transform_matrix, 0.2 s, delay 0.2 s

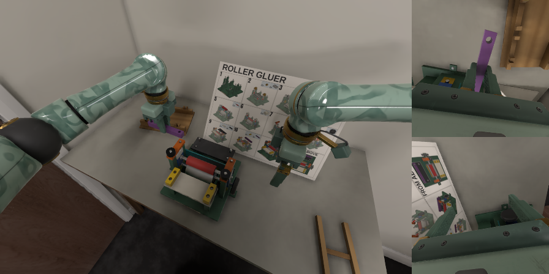R 421 -203 132, 0 0 -100, -90 43 0, 110. L 590 141 107, 0 0 -100, 90 -44 0, 17. Base. Head 0 49. Camera 167 0 535, 66 0 -75, 0 -100 0
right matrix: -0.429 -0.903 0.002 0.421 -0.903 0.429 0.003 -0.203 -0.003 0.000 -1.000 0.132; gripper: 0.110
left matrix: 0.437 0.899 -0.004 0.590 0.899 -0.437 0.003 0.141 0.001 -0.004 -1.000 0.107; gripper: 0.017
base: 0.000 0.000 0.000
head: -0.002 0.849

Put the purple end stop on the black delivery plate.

right matrix: -0.429 -0.903 0.002 0.421 -0.903 0.429 0.004 -0.203 -0.004 0.000 -1.000 0.132
left matrix: 0.430 0.903 -0.004 0.570 0.903 -0.430 0.003 0.031 0.001 -0.005 -1.000 0.121; gripper: 0.001
